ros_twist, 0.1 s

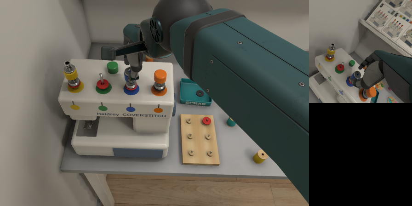R 597 -153 306, 13 15 -98, 84 -54 3, 22, tips 15 21 124, 15 72 126, 6 43 74. Base. Camera 317 71 687, 38 -43 -82, -71 -71 4

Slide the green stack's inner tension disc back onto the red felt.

twist: {linear: {x: -0.003, y: -0.003, z: -0.007}, angular: {x: 0.00, y: 0.00, z: 0.00}}
gripper: {position: 0.022}
thumb: {thumb_x: 0.000, thumb_y: 0.000, thumb_z: 0.000}
index: {index_x: 0.000, index_y: 0.000, index_z: 0.000}
middle: {middle_x: 0.000, middle_y: 0.000, middle_z: 0.000}
cmd_vel: {linear: {x: 0.000, y: 0.000}, angular: {z: 0.00}}
